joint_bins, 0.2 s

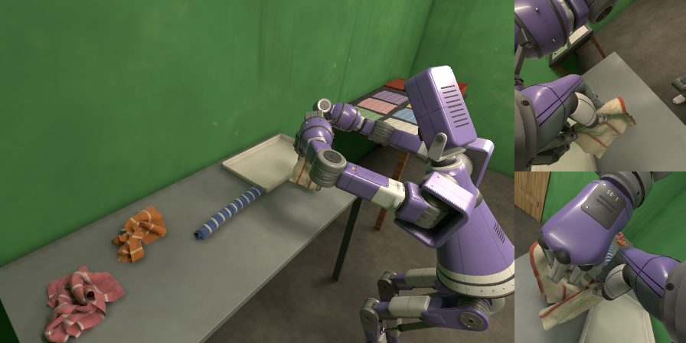R joints 115 12 -58 52 102 -83 -52, 616 25 1021, 0 13 -99, 0 99 13, 0, tips 15 36 125, 22 49 125, 4 50 126, -13 47 122. L joints 134 28 -93 83 119 -71 -37, 531 17 1020, 0 14 -99, 0 99 14, 0, tips 15 -37 125, 22 -50 126, 5 -50 126, -13 -47 121. Torso joints 370. Base. Camera 20 1061 1702, 53 -64 -56, -75 -66 5

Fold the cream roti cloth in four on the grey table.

124 129 130 129 129 130 126 0 128 128 128 128 128 128 128 128 128 128 128 128 128 127 127 129 126 128 129 0 128 128 128 128 128 128 128 128 128 128 128 128 128 128 128 128
